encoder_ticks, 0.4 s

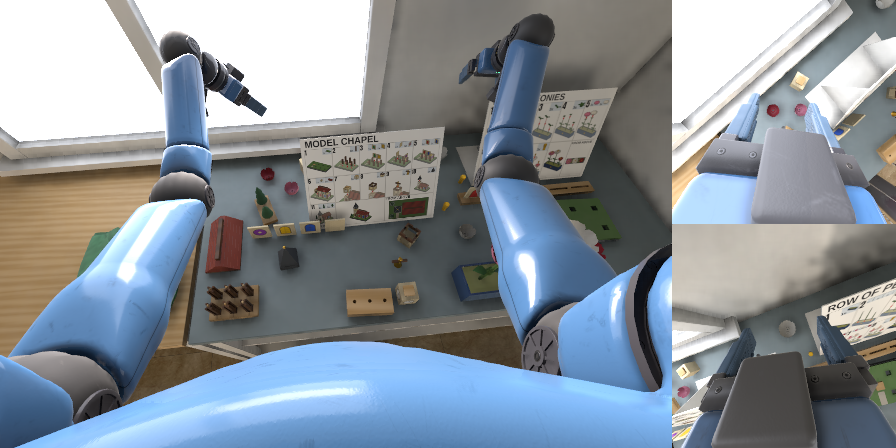R joints 22 57 56 7 -78 -11, 798 -472 354, 59 -10 -80, -17 -98 0, 89. L joints 4 56 55 26 -90 -48, 787 163 324, 35 -41 -84, -76 -65 0, 67. Torso joints 719. Base. Camera 96 -6 848, 49 -4 -87, -9 -100 0
2295,2700,2690,2131,1166,1923,89,2090,2685,2678,2342,1020,1497,67,719,0,0,2048

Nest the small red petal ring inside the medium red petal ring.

2296,2703,2693,2131,1160,1924,89,2090,2687,2683,2342,1013,1501,67,676,0,0,2048
